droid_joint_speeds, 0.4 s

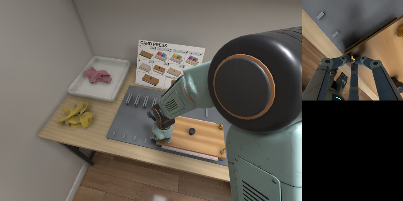R joints -35 29 121 -10 24 109, 328 242 78, 2 1 -100, 43 -91 0, 9, tips 0 -15 146, 8 10 145, -5 9 146. Torso joints 293. Base. Camera 44 226 738, 60 14 -79, 23 -97 0

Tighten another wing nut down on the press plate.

[0.00, -0.01, 0.01, 0.00, 0.00, -0.01, 0.88, -0.003, -0.054, 0.021, 0.050, 0.030, 0.026, -0.036, 0.070, 0.033, 0.000, 0.000, 0.000, 0.000]
